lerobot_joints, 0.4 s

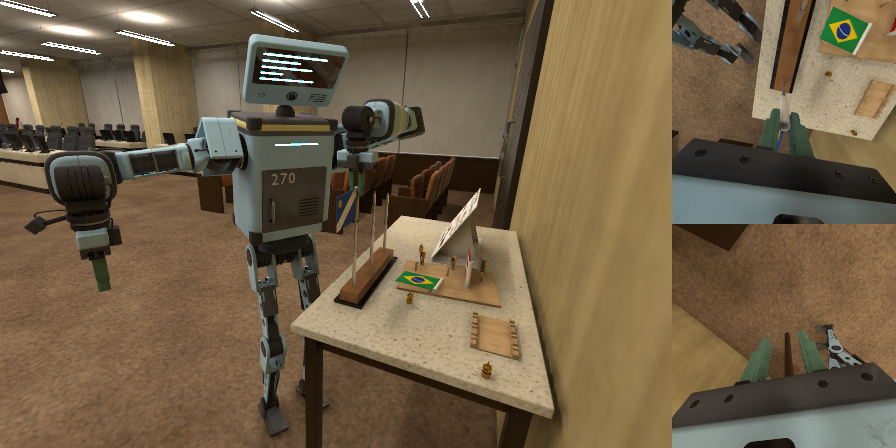R joints 35 84 -25 90 -95 93 90, 356 -599 239, 0 0 -100, -100 -4 0, 38. L joints 117 19 -94 99 110 -93 19, 389 47 370, -3 5 -100, 86 51 0, 14. Torso joints 519. Base. Camera 1129 -535 568, -78 54 -31, 56 83 2
{"right_j1.pos": 34.6, "right_j2.pos": 84.2, "right_j3.pos": -24.7, "right_j4.pos": 90.0, "right_j5.pos": -95.2, "right_j6.pos": 93.0, "right_j7.pos": 90.3, "right_grip.pos": 35, "left_j1.pos": 116.6, "left_j2.pos": 19.2, "left_j3.pos": -93.8, "left_j4.pos": 98.8, "left_j5.pos": 110.0, "left_j6.pos": -93.0, "left_j7.pos": 19.3, "left_grip.pos": 13, "t1.pos": 519.3, "forward.pos": 0.0, "left.pos": 0.0, "turn_left.pos": 0.0}

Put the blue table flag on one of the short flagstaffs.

{"right_j1.pos": 34.6, "right_j2.pos": 84.4, "right_j3.pos": -24.7, "right_j4.pos": 90.0, "right_j5.pos": -95.1, "right_j6.pos": 92.9, "right_j7.pos": 90.3, "right_grip.pos": 35, "left_j1.pos": 114.1, "left_j2.pos": 19.5, "left_j3.pos": -96.5, "left_j4.pos": 100.9, "left_j5.pos": 106.9, "left_j6.pos": -89.5, "left_j7.pos": 20.3, "left_grip.pos": 9, "t1.pos": 519.0, "forward.pos": 0.0, "left.pos": 0.0, "turn_left.pos": 0.0}
